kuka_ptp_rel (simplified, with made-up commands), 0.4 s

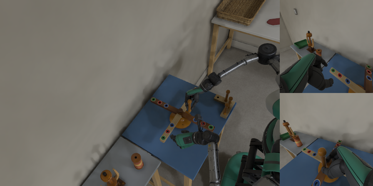R joints 98 59 -96 112 75 -34 70, 543 -75 169, -4 63 -77, 100 6 0, 4, tips 15 33 125, 16 59 126, 7 45 64, -10 41 58, -22 42 52. L joints 88 60 -75 130 41 -82 128, 534 146 232, 45 -45 -77, -71 -71 0, 28, tips 16 -17 125, 16 -77 126, 7 -43 74, -10 -40 66, -21 -39 59. Torso joints 231. Base. Camera 314 674 1401, 36 -48 -80, -89 -43 -15

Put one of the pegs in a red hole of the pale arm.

R: PTP_REL {A1 -0.16, A2 -17.33, A3 0.76, A4 -12.21, A5 -6.84, A6 -2.63, A7 10.92}
R: GRIP(0.0)
L: PTP_REL {A1 0.21, A2 0.05, A3 0.18, A4 0.11, A5 0.23, A6 -0.16, A7 -0.07}
L: GRIP(27.9)
SET_torso({t1 -1.4})
